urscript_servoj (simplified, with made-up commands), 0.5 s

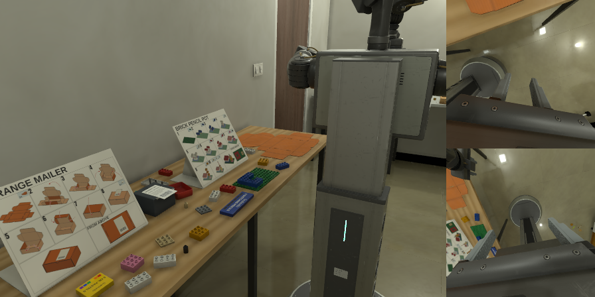R joints 143 4 -90 115 -65 48 -148, 320 6 485, 0 0 -100, 0 -100 0, 110. L joints 97 23 -114 98 -70 1 44, 535 196 150, 3 4 -100, 86 -51 0, 40. Torso joints 764. Base. Camera -1197 -181 633, 80 51 -32, 53 -85 -3
right: servoj([2.4871, 0.0619, -1.5760, 2.0022, -1.1268, 0.8319, -2.5749])
right: rq_move(0)
left: servoj([1.6944, 0.3999, -1.9872, 1.7056, -1.2234, 0.0246, 0.7621])
left: rq_move(162)
set_torso([0.764])
set_base([0.000, 0.000, 0.0000])

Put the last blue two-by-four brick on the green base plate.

right: servoj([2.4893, 0.0622, -1.5709, 2.0072, -1.1260, 0.8313, -2.5675])
left: servoj([1.6962, 0.4028, -1.9859, 1.7165, -1.2249, 0.0202, 0.7694])
set_base([0.003, 0.000, 0.0802])
